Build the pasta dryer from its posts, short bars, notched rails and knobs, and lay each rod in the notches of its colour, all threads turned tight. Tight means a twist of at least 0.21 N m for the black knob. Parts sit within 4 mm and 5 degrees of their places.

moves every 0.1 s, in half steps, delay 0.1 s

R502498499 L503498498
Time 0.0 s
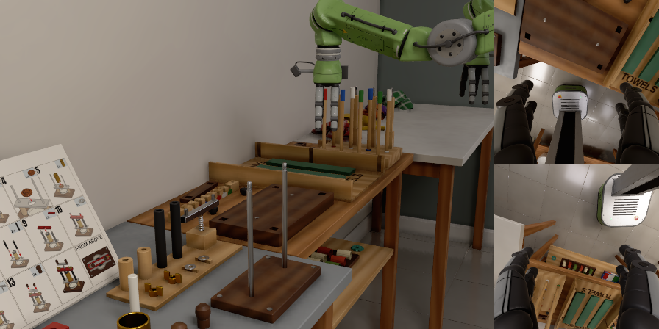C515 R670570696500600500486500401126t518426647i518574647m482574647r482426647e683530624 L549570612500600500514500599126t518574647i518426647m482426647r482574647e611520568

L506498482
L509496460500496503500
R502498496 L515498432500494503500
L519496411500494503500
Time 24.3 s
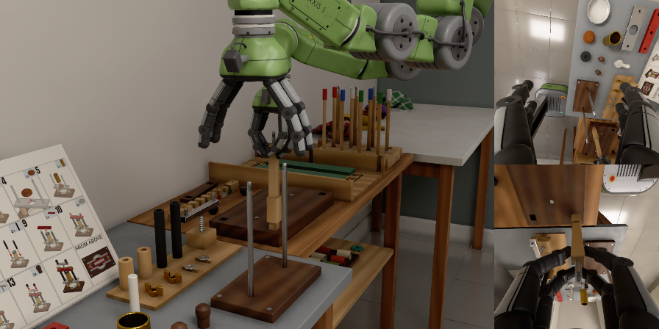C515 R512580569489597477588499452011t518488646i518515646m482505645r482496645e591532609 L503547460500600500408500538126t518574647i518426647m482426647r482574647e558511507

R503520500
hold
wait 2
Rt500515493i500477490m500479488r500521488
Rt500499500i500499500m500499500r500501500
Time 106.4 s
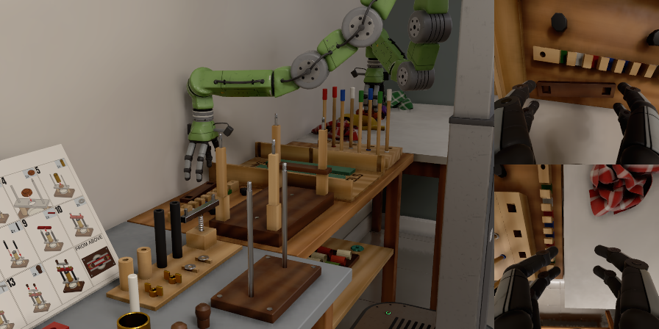C515 R619596805500600500544500590054t519465647i518535647m482535647r482465647e637558734 L467615664499600501463500407125t518570647i518430646m482430646r482570646e542542646

R527504499
hold
hold
hold
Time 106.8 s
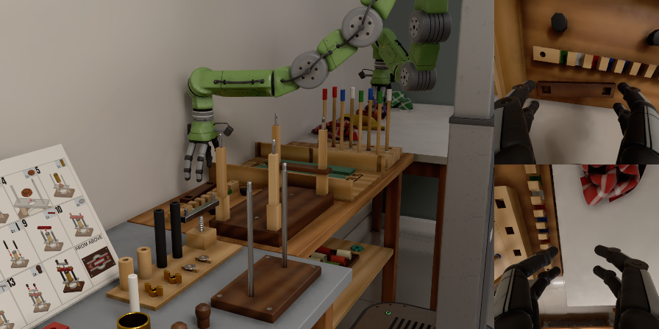C515 R624597805500600500550500587054t519465647i518535647m482535647r482465647e638559733 L467616664499600501463500407125t518570647i518430646m482430646r482570646e542542646

hold
hold
R499500498 L502498496
hold
hold
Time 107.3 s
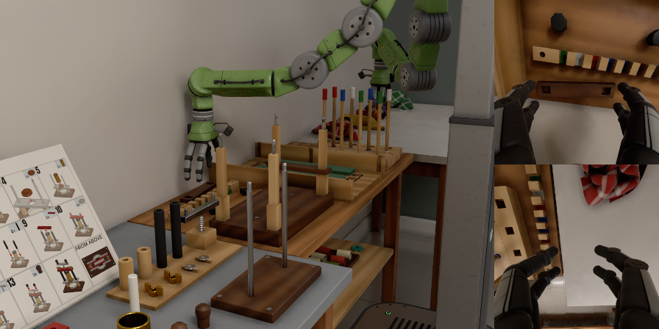C515 R624597805500600500549500587054t519465647i518535647m482535647r482465647e638559733 L467615664499600501463500407125t518570647i518430646m482430646r482570646e542542646

hold
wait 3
L500520500
L501542502
R502498499 L501550502
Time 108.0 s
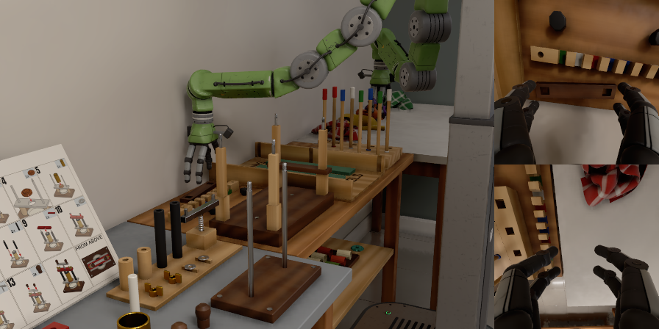C515 R624597805500600501549500587054t519465647i518535647m482535647r482465647e638559733 L467619664499600500463500407125t518570647i518430646m482430646r482570646e542541646

L500544500500502500500
L502534499
L502526499
L503520498
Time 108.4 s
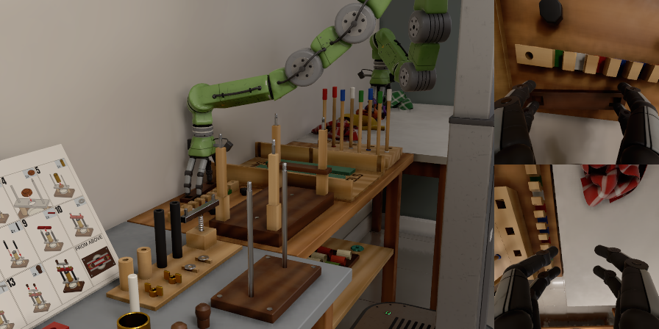C515 R624597805500600500549500587054t519465647i518535647m482535647r482465647e638559733 L467627664500600500462500408125t518570647i518430646m482430646r482570646e539540647

L502516499
L502510499
hold
hold
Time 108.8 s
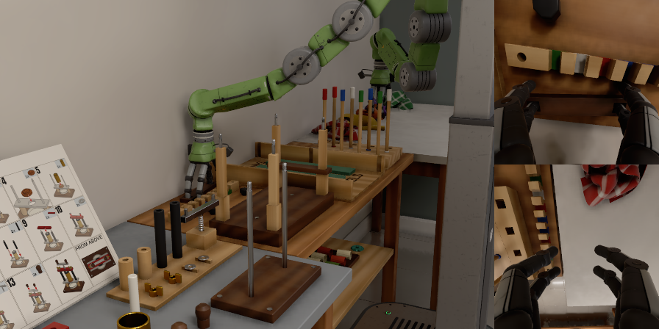C515 R624597805500600501549500587054t519465647i518535647m482535647r482465647e638559733 L467631664499600500462500408125t518570647i518430646m482430646r482570646e537539647

Lt500498500i500503500m500503500r500497500
Lt500492500i500509500m500509500r500491500
Lt500488500i500511500m500511500r500489500
Lt500497501i500502501m500503501r500497501
Lt500500501i500504502m500508503r500492503
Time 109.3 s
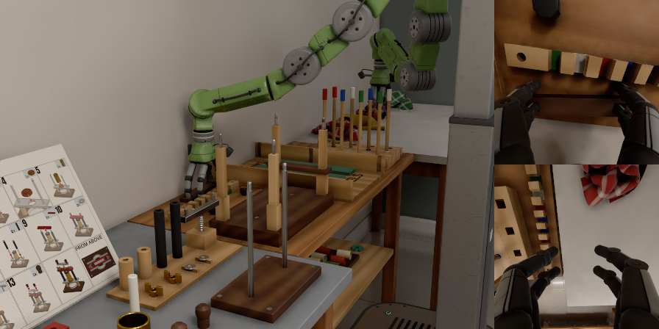C515 R624597805500600500549500587054t519465647i518535647m482535647r482465647e638559733 L467631664499600500462500408106t518562647i518439647m482434645r482566645e537539647

L502498499t500498502i500509503m500514504r500486504
Lt500495502i500511503m500516504r500484504
Li500510502
hold
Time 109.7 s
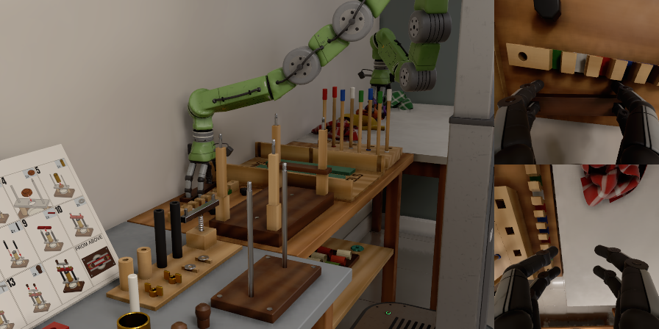C515 R624597805500600500549500587054t519465647i518535647m482535647r482465647e638559733 L467630664499600501462500407102t518560649i518442649m482434647r482566647e537539647

hold
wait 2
L502478499
L502452496
L505428493501508502500
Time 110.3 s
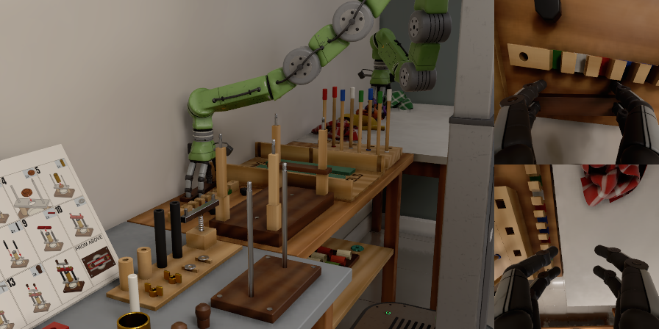C515 R624597805500600500549500587054t519465647i518535647m482535647r482465647e638559733 L467629664500600501462500408096t518558650i518447650m482434647r482566647e538539647

L510416487502518503500
L514412473505528506500
L520418461505536506500
L527430450502538506500
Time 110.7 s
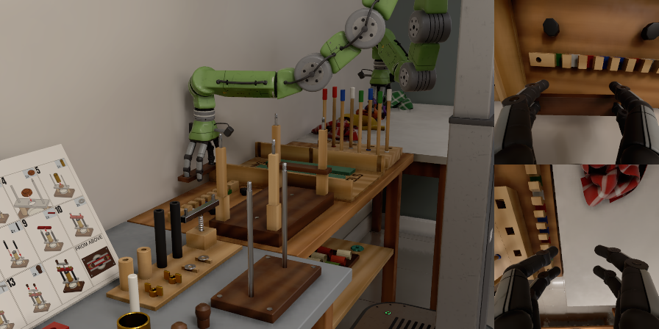C515 R624597805500600500549500587054t519465647i518535647m482535647r482465647e638559733 L468612661497600503452501412094t518558650i518449650m482434647r482566647e546544644

L531440445501538504500
L534452443501540504500
L534460443501540504500
L536468443500538503500
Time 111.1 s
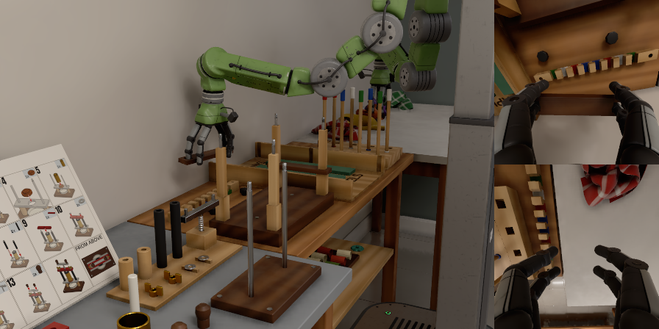C515 R624597805500600500549500587054t519465647i518535647m482535647r482465647e638559733 L474599651493600506429499429094t518558650i518449650m482434647r482566647e555546638

L539476443497538502500
L542484444497540502500
L543488445497540502500
L542492446497538502500
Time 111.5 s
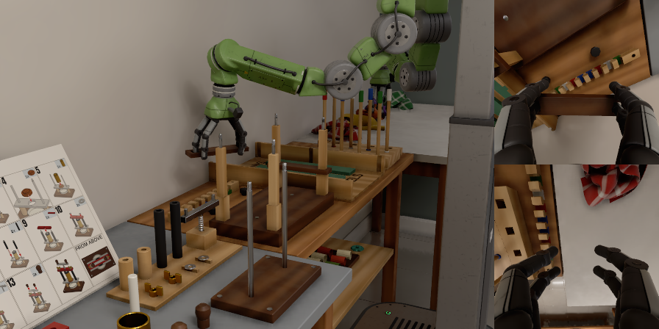C515 R624597805500600500549500587054t519465647i518535647m482535647r482465647e638559733 L482594639492599507412496452093t518558650i518449650m482434647r482566647e562547634

L543496448496538501500
L543502451494538499500
L544508452494538499500
L544518455496538498500
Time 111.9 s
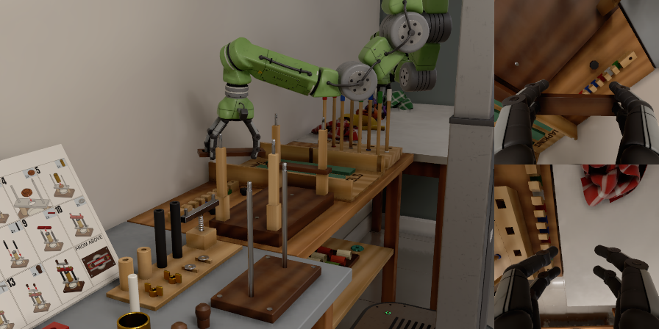C515 R624597805500600500549500587054t519465647i518535647m482535647r482465647e638559733 L491593628493599507402494479093t518558650i518449650m482434647r482566647e570548631

L545526460496538498500
L544532462494540499500
L545536464494538499500
L544540465495538497500
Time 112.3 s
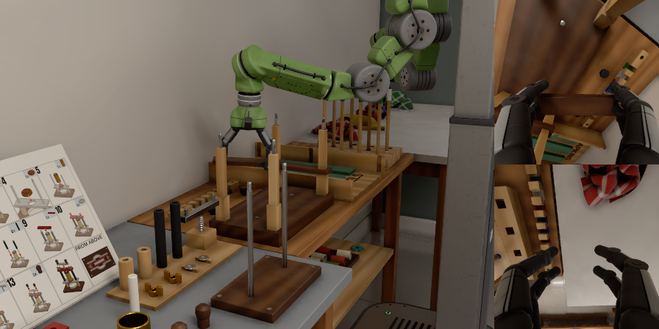C515 R624597805500600500549500587054t519465647i518535647m482535647r482465647e638559733 L500598619495600506400495507093t518558650i518449650m482434647r482566647e577549631

L545542467495538497500
L545544467495538497500
L544542468495534497500
L536538474495528497500
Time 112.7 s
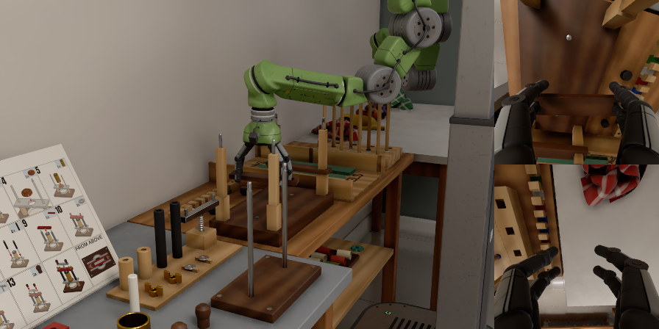C515 R624597805500600500549500587054t519465647i518535647m482535647r482465647e638558733 L509607612498600503406497535093t518558650i518449650m482434647r482566647e584550631

L526534482496520498500
L515534490499510498500
L505532496
L502522499
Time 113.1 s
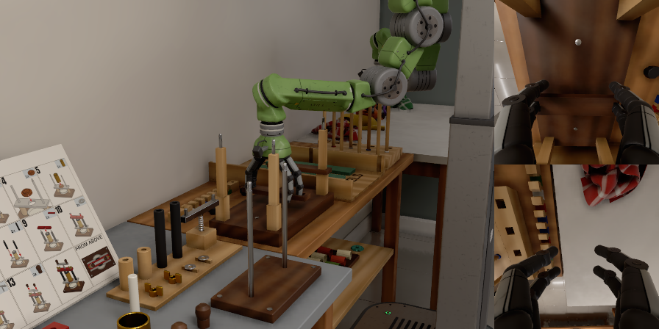C515 R624597805500600500549500587054t519465647i518535647m482535647r482465647e638558733 L515615608501600501413500549093t518558650i518449650m482434647r482566647e587552632

hold
L502502499
hold
hold
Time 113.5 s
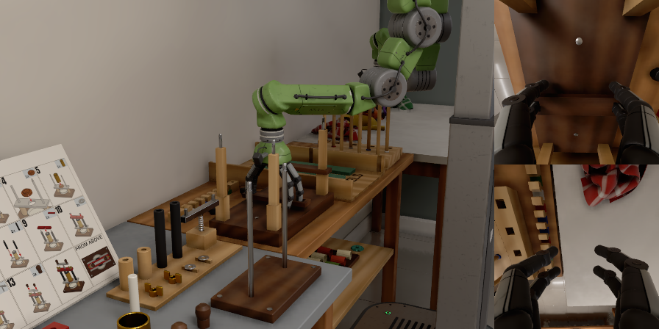C515 R624597805500600501549500587054t519465647i518535647m482535647r482465647e638558733 L515618608501600501413500549093t518558650i518449650m482434647r482566647e587552632

hold
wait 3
L501504502500502500500
L501508502
L501512502
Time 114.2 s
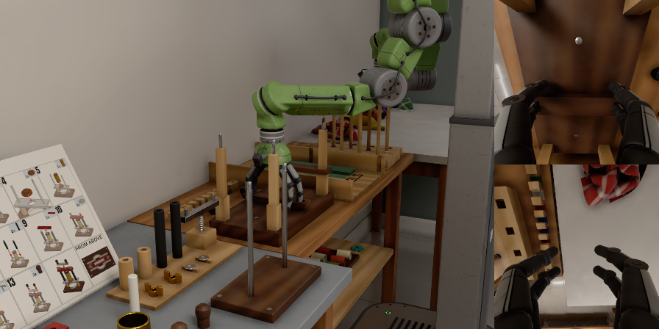C515 R624597805500600500549500587054t519465647i518535647m482535647r482465647e638558733 L515619608501600501413500549093t518558650i518449650m482434647r482566647e587552632

L500512500
hold
hold
hold
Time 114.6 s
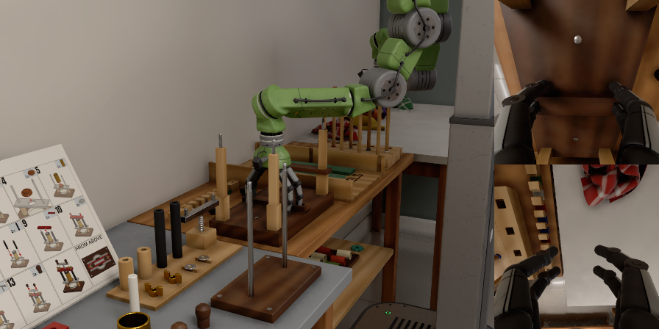C515 R624597805500600500549500587054t519465647i518535647m482535647r482465647e638559733 L515621608501600501413500549093t518558650i518449650m482434647r482566647e587553632

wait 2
Lt500502499i500497500m500511502r500489502
Lt500507498i500489498m500503501r500496501
Lt500511497i500483497m500497500r500503500
Lt500509498i500485497m500496500r500504500
Lm500497499r500504499
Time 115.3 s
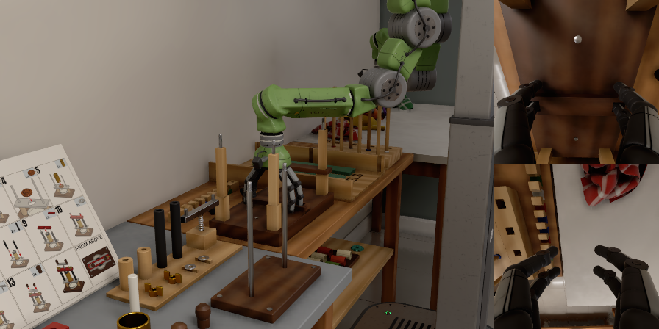C515 R624597805500600500549500587054t519465647i518535647m482535647r482465647e638559733 L515621608501600501413500549115t518567647i518436648m482432647r482568647e587553632

Li500496499
Lr500501500
hold
L502500499r500499500
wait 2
L502478499
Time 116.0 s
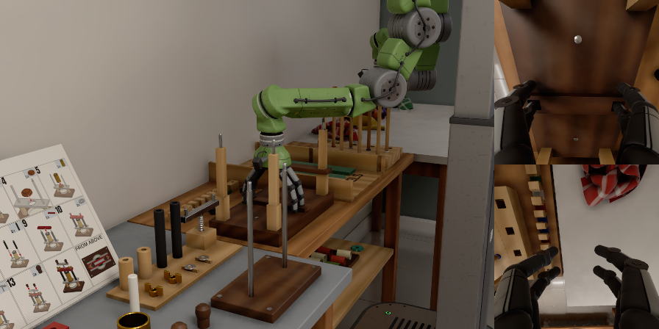C515 R624597805500600500549500587054t519465647i518535647m482535647r482465647e638559733 L515621608501600501413500549124t518570647i518430647m482430646r482570647e587553632

L502456499498498501500t500499500m500502501r500499500
L502456499498486501500t500496501i500506502m500508502r500493502
L503472500500472500500t500498500i500502500m500503500r500498500
L502480499502466499500t500496501i500506502m500506502r500494502
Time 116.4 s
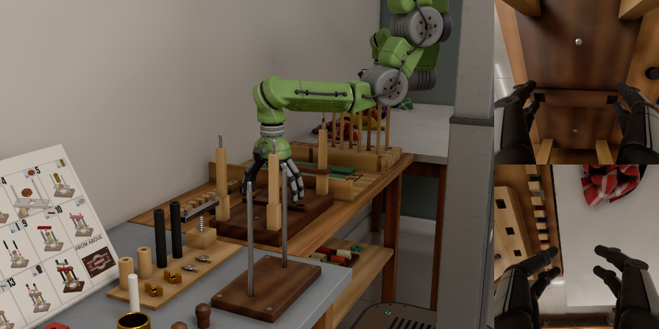C515 R624597805500600501549500587054t519465647i518535647m482535647r482465647e638558733 L515615608500600500411500546121t518568647i518431647m482432647r482568647e588552632

L502482499502464499500t500488502i500517503m500517503r500483503
L499482498500462500500t500497499i500502499m500502499r500498499
L502484499500462500500t500497500i500505500m500505500r500495500
L502484499500462500500t500487501i500519500m500519500r500481500
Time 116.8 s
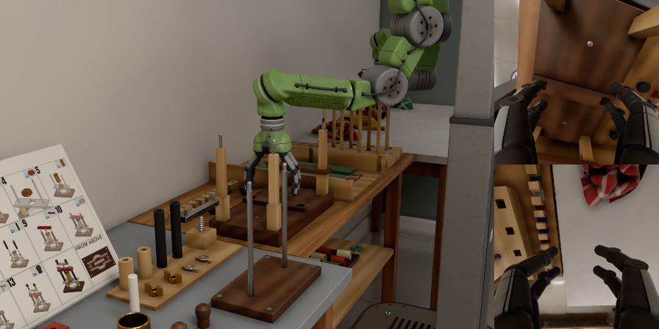C515 R624597805500600500549500587054t519465647i518535647m482535647r482465647e638559733 L515611608500600500402500521100t518559648i518443649m482444649r482556649e588551632

L502486499500462500500t500500499i500499498m500499498r500501498
L500486500500462500500t500499499i500500499m500501499r500499499
L500486500500464500500t500504498i500491498m500490498r500510498
L502486499500464500500
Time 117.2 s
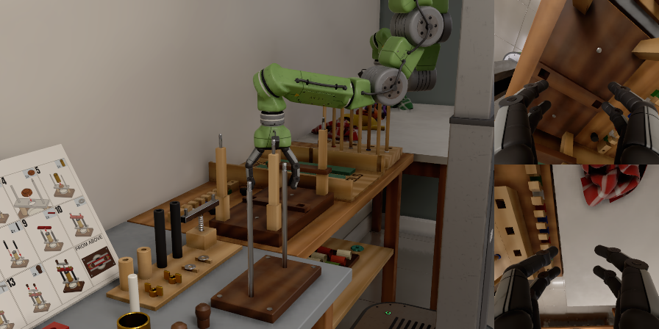C515 R624597805500600500549500587054t519465647i518535647m482535647r482465647e638559733 L515608609500600500400500493095t518557647i518447648m482448648r482553648e587551632

L502486499500462500500t500498500i500499499m500498499r500502499
L503486500500462500500t500498500
L501486502502464499500t500497500m500502500
L501488502502464499500t500497500i500501500m500502500r500498500
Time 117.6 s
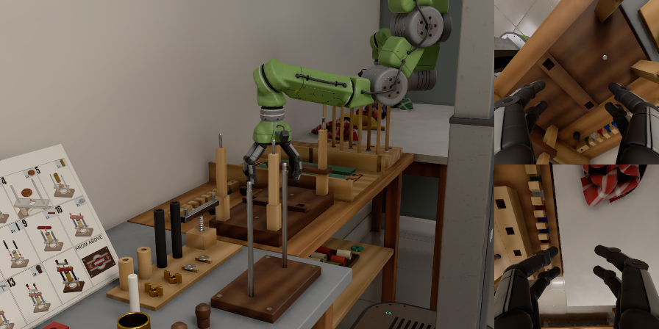C515 R624597805500600500549500587054t519465647i518535647m482535647r482465647e638559733 L515605609500600500406500466095t518555647i518444647m482444647r482556647e587551632

L501488502500462500500t500491500i500511501m500511501r500489501
L502492503500462500500t500497500i500504500m500504500r500496500
L501494504500464500500t500494500i500511500m500511500r500489500
L501496504500464500500t500503500i500499499m500500499r500500499
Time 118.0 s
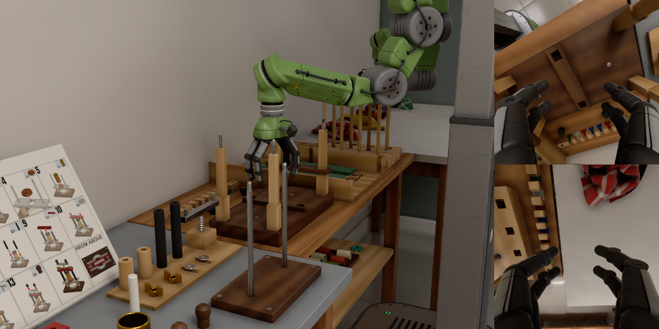C515 R624597805500600500549500587054t519465647i518535647m482535647r482465647e638558733 L515603609500600501419500442082t518549647i518451647m482451647r482549647e587552632

L502498506500462500500t500500499i500501500m500501500r500499500
L502500506500462500500t500501500i500504500m500503500r500497500
L502502506500464500500t500493500i500514499m500514499r500486499
L502504506500464500500t500498501i500501500m500501500r500499500
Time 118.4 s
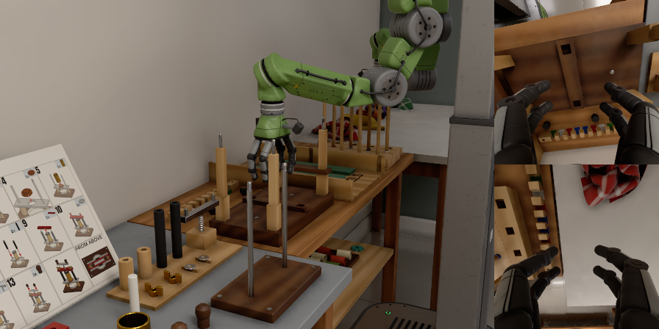C515 R624597805500600500549500587054t519465647i518535647m482535647r482465647e638558733 L515602611500600500438500422080t518549646i518453647m482454647r482547647e587552632

L501506504500462500500t500495500i500504500m500504500r500496500
L501508504500462500500i500496500m500496500r500504500
L501510504501464502500t500499500i500501500m500500499r500499500
L502512503501464502500t500500499i500501500m500501500r500499500
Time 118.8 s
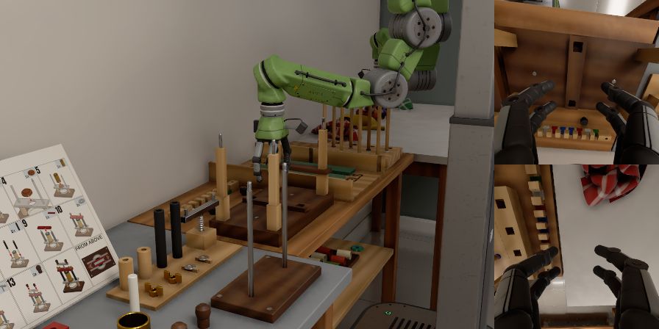C515 R624597805500600500549500587054t519465647i518535647m482535647r482465647e638559733 L515604612500600500461500408069t518544647i518459647m482460647r482541647e588553633

L501514502500464500500t500496499i500508499m500508499r500492499
L501520502500472500500t500498500i500501500m500501501r500499500
L501526502500482500500t500496501i500504500m500504500r500496500
L502534499t500498500i500497500m500497500r500503500
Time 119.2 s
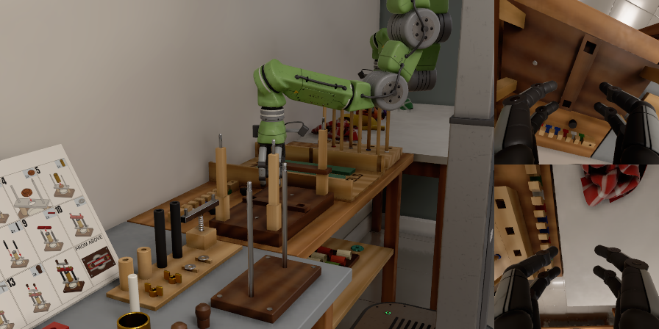C515 R624597805500600500549500587054t519465647i518535647m482535647r482465647e638558733 L515607613500600500485500401062t518541646i518463646m482463646r482537646e588555633

L502536499500498500500t500499500i500498500m500498500r500502500
L502524499
L502508499
hold
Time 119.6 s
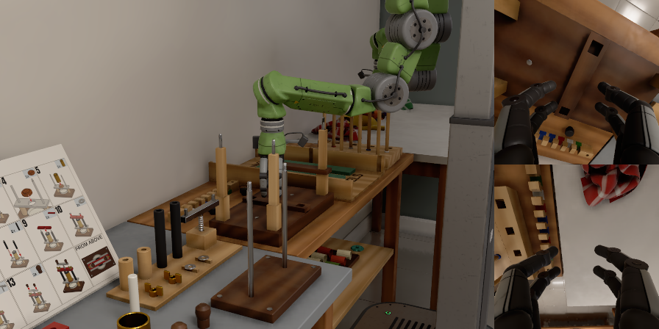C515 R624597805500600500549500587054t519465647i518535647m482535647r482465647e638559733 L515614613500600500489500401063t518540647i518461647m482461647r482539646e589556633

L502500499
L502500499
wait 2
L502516499
L503532500
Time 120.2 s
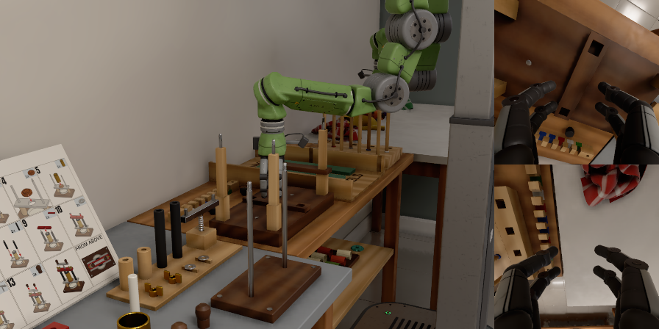C515 R624597805500600500549500587054t519465647i518535647m482535647r482465647e638559733 L515614613500600500489500401063t518540647i518461647m482461647r482539646e589556633

L503538500
L503532500
L502518499
L502506499
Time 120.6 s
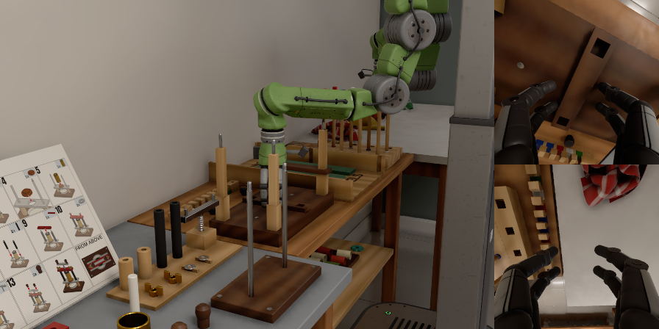C515 R624597805500600500549500587054t519465647i518535647m482535647r482465647e638559733 L515621613500600500489500401063t518540647i518461647m482461647r482539646e589557633

hold
Lt500497500i500503500m500503500r500497500
Lt500495500i500505500m500505500r500495500
Lt500495500i500505500m500505500r500495500
Lt500495500i500505500m500505500r500495500
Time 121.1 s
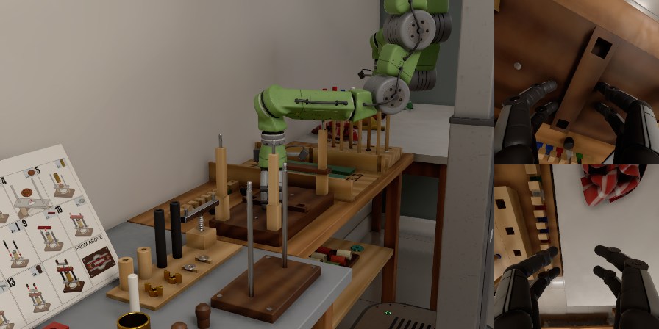C515 R624597805500600500549500587054t519465647i518535647m482535647r482465647e638559733 L515622613500600500489500401059t518537647i518463647m482463647r482537646e589557633

Lt500495500i500505500m500505500r500495500
Lt500499500i500505500m500501500r500495500
Lt500501500i500505500m500499500r500495500
Li500505500r500495500
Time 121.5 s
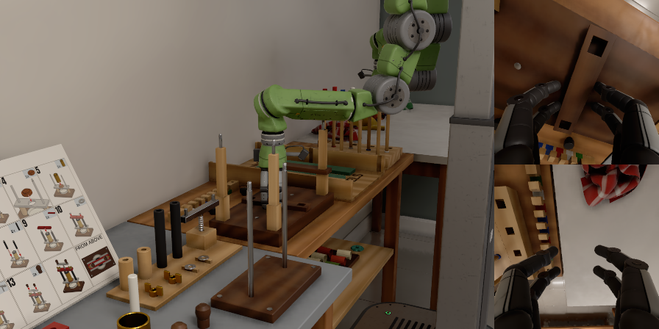C515 R624597805500600500549500587054t519465647i518535647m482535647r482465647e638558733 L515622613500600500489500401048t518532647i518469647m482467647r482531647e589557633

Li500505500r500495500
Li500505500r500495500
Li500505500r500495500
Li500505500r500495500
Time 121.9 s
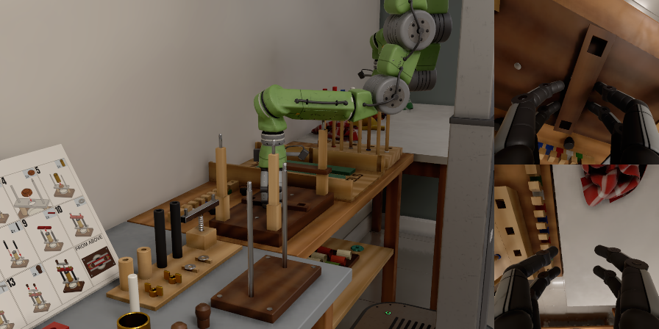C515 R624597805500600500549500587054t519465647i518535647m482535647r482465647e638559733 L515622613500600500489500401044t518534647i518474647m482466647r482525647e589557633

Li500505500r500495500
Li500505500r500495500
Li500505500r500495500
Lt500497500i500503499m500504500r500497499
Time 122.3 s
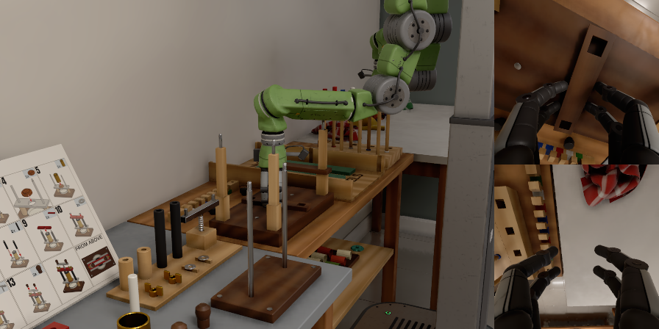C515 R624597805500600500549500587054t519465647i518535647m482535647r482465647e638558733 L515622613500600500489500401039t518534647i518479647m482466647r482520647e589557633

Lt500492498i500511496m500512498r500490496
Lt500487497i500518493m500519496r500483493
Lt500486497i500520492m500520495r500480492
Li500520492
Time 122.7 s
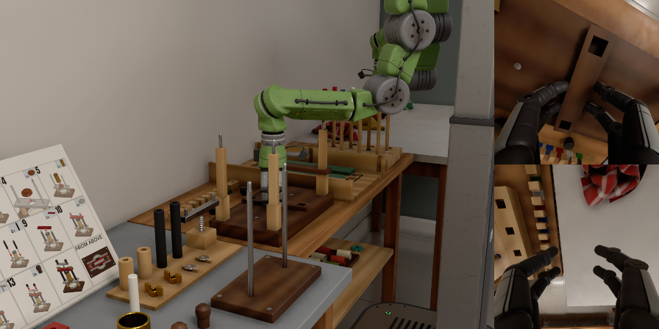C515 R624597805500600500549500587054t519465647i518535647m482535647r482465647e638559733 L515622613500600500489500401034t518531646i518481646m482469646r482519646e589557633

Lt500488497m500518495
Lr500480492
hold
L502496499
L502478499
L502454499
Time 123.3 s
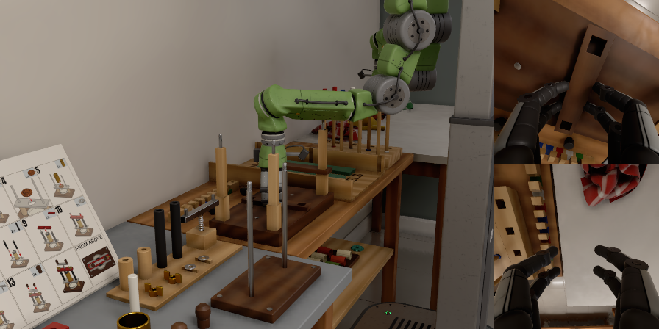C515 R624597805500600500549500587054t519465647i518535647m482535647r482465647e638559733 L515622613500600500489500401033t518530646i518481646m482470646r482519646e590557633

L502430499
L502414496501500504500
L500402490501500507500
L496396482499502506500
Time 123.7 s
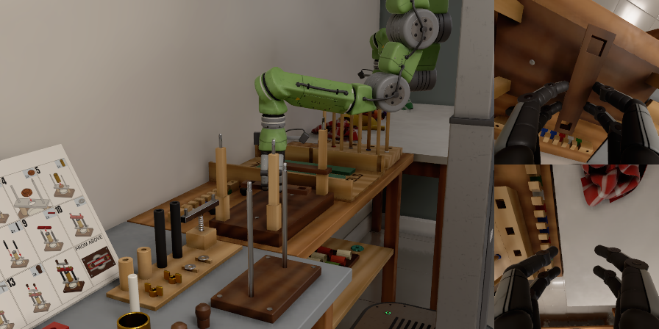C515 R624597805500600501549500587054t519465647i518535647m482535647r482465647e638559733 L515608613498600500489500401033t518530646i518481646m482470646r482519646e590555633

L490398475499502506500
L487400467501504504500
Re500502500 L484406457e461450483
Re500504500 L479410448500504500500e458432480
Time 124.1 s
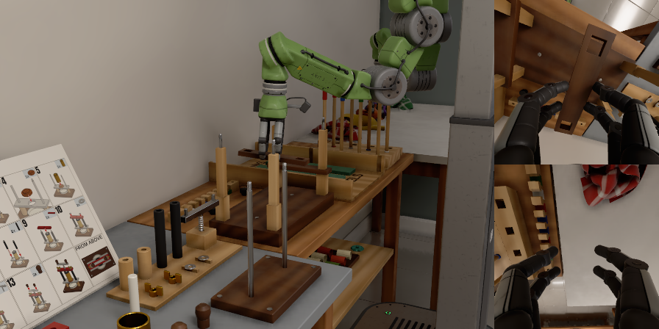C515 R624597805500600500549500587054t519465647i518535647m482535647r482465647e638559733 L513587608493600500487499401033t518530646i518481646m482470646r482519646e586550632

Re500504500 L474416441499506498500e455418475
Re500504500 L470422437499506496500e451414470
L461442431499506496500e441428465
Re500498500 L454464429499506496500e436448458
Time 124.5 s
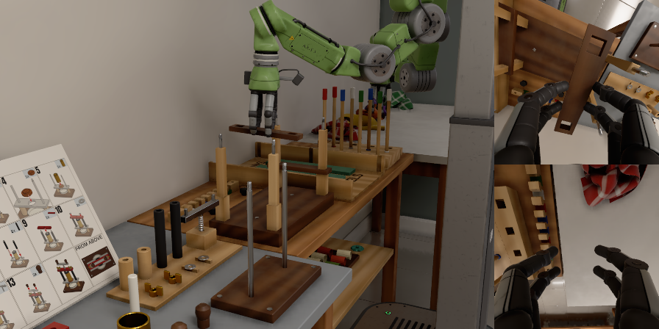C515 R624597805500600501549500587054t519465647i518535647m482535647r482465647e638559733 L509571598494600500484499401033t518530646i518481646m482470646r482519646e576534626

L455490434499506496500e442464462
L464510445499504496500e454480468
L480524465
L492534483
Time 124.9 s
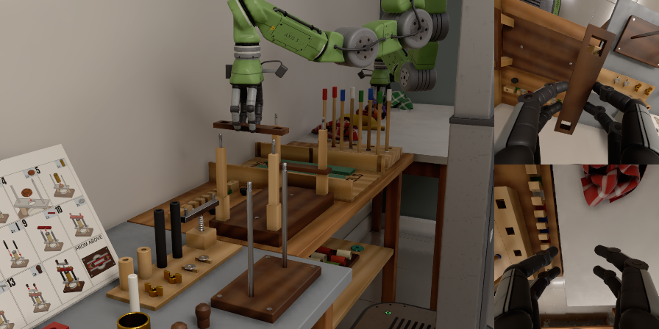C515 R624597805500600501549500587054t519465647i518535647m482535647r482465647e638559733 L499566583499600501479501402033t518530646i518481646m482470646r482519646e564525618

L499538496498500501500
L503536500
L504524502
L501510502
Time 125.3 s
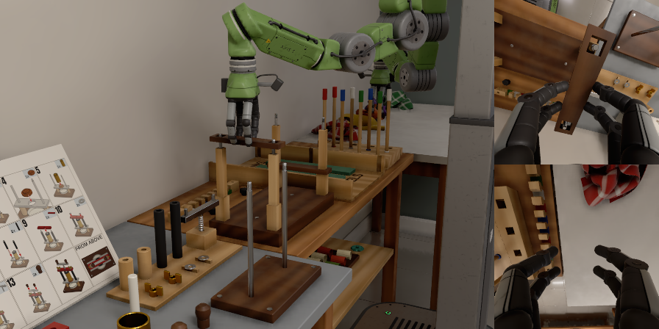C515 R624597805500600501549500587054t519465647i518535647m482535647r482465647e638559733 L497574581499600500479500402033t518530646i518481646m482470646r482519646e563529617

L500502500
hold
hold
hold
